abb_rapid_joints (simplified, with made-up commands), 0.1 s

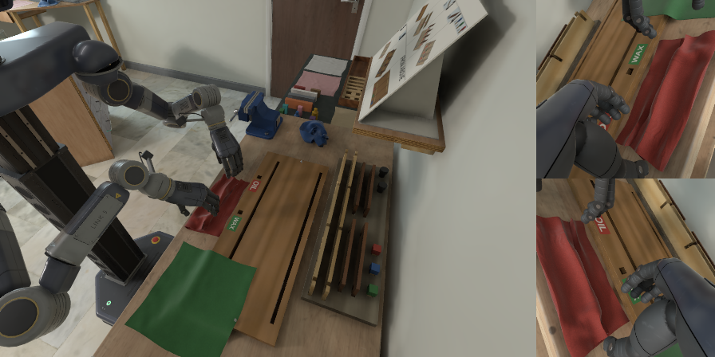R joints 20 64 -81 109 40 -77 43, 430 54 86, 4 2 -100, 77 63 5, 60, tips 15 10 124, 21 84 125, 4 86 125, -13 86 122, -28 88 109. L joints 75 44 -67 116 62 -89 -18, 420 241 81, 0 0 -100, -78 63 0, 63, tips 15 -8 125, 21 -86 125, 4 -86 126, -13 -86 122, -28 -89 109. Torso joints 592. Base. Camera 774 -307 720, -23 64 -74, 94 35 1
T_ROB_R: MoveAbsJ [20.1,64.2,-80.8,108.7,40.0,-77.1,43.1], v10, fine, tool0;
T_ROB_R: g_MoveTo 60.1;
T_ROB_R: Set_thumb [15.4,10.2,124.5];
T_ROB_R: Set_index [21.2,84.5,125.4];
T_ROB_R: Set_middle [4.0,86.2,125.4];
T_ROB_R: Set_ring [-12.8,86.3,121.5];
T_ROB_R: Set_little [-27.8,88.1,109.2];
T_ROB_L: MoveAbsJ [75.5,43.7,-66.6,115.8,62.5,-88.9,-17.6], v10, fine, tool0;
T_ROB_L: g_MoveTo 62.9;
T_ROB_L: Set_thumb [15.1,-7.8,124.7];
T_ROB_L: Set_index [20.9,-85.6,125.4];
T_ROB_L: Set_middle [3.8,-85.9,125.5];
T_ROB_L: Set_ring [-12.6,-86.3,121.9];
T_ROB_L: Set_little [-27.6,-88.7,109.4];
Set_torso [591.9];
Set_base [0.0,0.0,0.0];

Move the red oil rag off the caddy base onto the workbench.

T_ROB_R: MoveAbsJ [20.9,65.5,-79.9,108.5,46.3,-75.1,35.5], v60, fine, tool0;
T_ROB_R: g_MoveTo 60.9;
T_ROB_R: Set_thumb [15.4,8.6,124.6];
T_ROB_R: Set_index [21.2,83.9,125.5];
T_ROB_R: Set_middle [3.9,84.9,125.3];
T_ROB_R: Set_ring [-12.8,84.7,121.6];
T_ROB_R: Set_little [-27.7,86.7,109.3];
T_ROB_L: MoveAbsJ [74.9,46.8,-65.7,114.1,69.4,-90.1,-23.4], v150, fine, tool0;
T_ROB_L: g_MoveTo 56.0;
T_ROB_L: Set_thumb [15.0,-11.5,124.7];
T_ROB_L: Set_index [20.9,-83.7,125.4];
T_ROB_L: Set_middle [3.8,-84.3,125.5];
T_ROB_L: Set_ring [-12.6,-84.7,121.9];
T_ROB_L: Set_little [-27.8,-87.3,109.1];
Set_base [0.1,-0.1,0.0];
